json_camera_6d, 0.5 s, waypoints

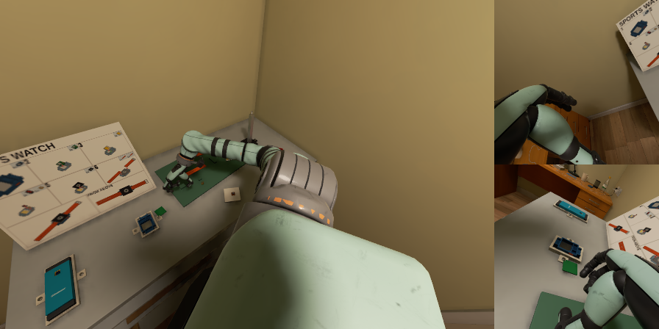R -265 101 656, 9 84 53, -90 30 -33, 32, tips 13 9 91, 13 70 92, 6 36 62. L -522 258 -28, -6 68 73, 92 32 -23, 81, tips 13 10 103, 18 -89 104, 3 -90 105. Base. Head -67 46. Camera 1440, 6 -67 -74
{"right": {"position": [-0.265, 0.101, 0.656], "rotation": [0.436, 0.449, -0.780, -0.896, 0.300, -0.327], "gripper": 0.032, "thumb": [0.013, 0.009, 0.091], "index": [0.013, 0.070, 0.092], "middle": [0.006, 0.036, 0.062]}, "left": {"position": [-0.522, 0.258, -0.028], "rotation": [0.390, -0.662, 0.640, 0.919, 0.323, -0.225], "gripper": 0.081, "thumb": [0.013, 0.010, 0.103], "index": [0.018, -0.089, 0.104], "middle": [0.003, -0.090, 0.105]}, "base": [0.000, 0.000, 0.000], "head": [-1.169, 0.804]}

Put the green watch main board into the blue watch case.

{"right": {"position": [-0.309, 0.125, 0.639], "rotation": [-0.092, 0.523, -0.847, -0.993, -0.114, 0.037], "gripper": 0.032, "thumb": [0.012, 0.008, 0.092], "index": [0.013, 0.071, 0.092], "middle": [0.006, 0.036, 0.062]}, "left": {"position": [-0.522, 0.258, -0.028], "rotation": [0.390, -0.663, 0.639, 0.919, 0.323, -0.226], "gripper": 0.081, "thumb": [0.013, 0.010, 0.103], "index": [0.018, -0.089, 0.104], "middle": [0.003, -0.090, 0.105]}, "base": [0.000, 0.000, 0.000], "head": [-1.167, 0.804]}
